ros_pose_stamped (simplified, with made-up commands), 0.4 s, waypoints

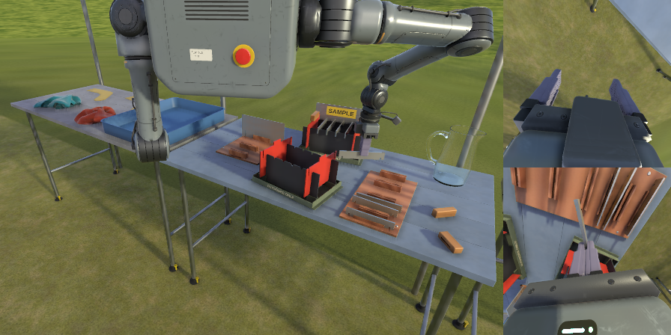R 328 -425 1090, 0 0 -100, -100 -9 0, 4. L 321 418 1043, 0 0 -100, 0 -100 0, 94. Base. Camera -778 -194 1592, 87 15 -48, 17 -98 0
right_pose: {position: {x: 0.3281, y: -0.4251, z: 1.0897}, orientation: {x: 0.737, y: -0.676, z: 0.003, w: 0.000}}
right_gripper: {position: 0.0037}
left_pose: {position: {x: 0.3213, y: 0.4184, z: 1.0429}, orientation: {x: 1.000, y: 0.000, z: 0.000, w: 0.000}}
left_gripper: {position: 0.0940}
base: {forward: 0.0000, left: 0.0000, turn_left: 0.000}

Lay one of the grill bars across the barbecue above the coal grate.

right_pose: {position: {x: 0.3772, y: -0.2729, z: 1.1065}, orientation: {x: 0.878, y: -0.478, z: 0.001, w: 0.001}}
right_gripper: {position: 0.0002}
left_pose: {position: {x: 0.3213, y: 0.4185, z: 1.0427}, orientation: {x: 1.000, y: 0.000, z: 0.000, w: 0.000}}
base: {forward: 0.0001, left: 0.0001, turn_left: 0.000}
